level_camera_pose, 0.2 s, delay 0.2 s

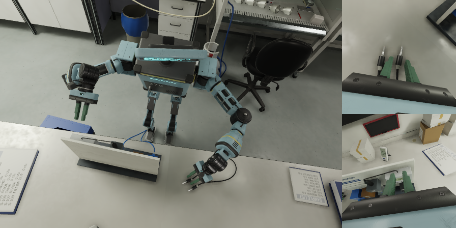R -340 779 429, -16 55 -82, -98 1 19, 20. L 221 1099 236, -55 80 -25, -42 0 91, 32. Base. Camera 1123, 8 85 52, 100 -10 0
R415695357484555418402501519020 L555775309445580475458500591032 B500500500

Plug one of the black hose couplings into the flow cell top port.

L555776309445580475459500591032
